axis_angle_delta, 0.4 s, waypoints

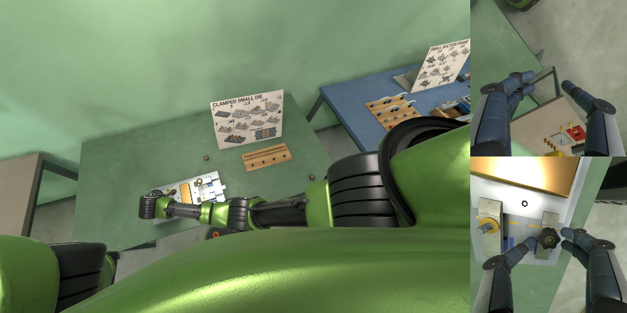R 305 271 94, -13 -5 -99, -93 -34 14, 38, tips 0 -28 145, 12 27 147, -12 27 147. L 90 718 351, 0 0 -100, -80 60 0, 40, tips 0 29 145, 12 -28 146, -12 -29 147. Base. Camera 91 -12 957, 42 -11 -90, -25 -97 0

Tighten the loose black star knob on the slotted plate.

right position: 0.0 0.0 0.0; rotation: 0.05 0.00 1.00 9.1; gripper: 2.2; thumb: 0.0 0.8 0.0; index: 0.0 -0.8 0.0; middle: 0.0 -1.0 0.0
left position: 0.0 0.0 0.0; gripper: 4.1; thumb: 0.0 0.1 0.0; index: 0.0 0.0 0.0; middle: 0.0 -0.1 0.0
base: 0.0 0.0 0.0
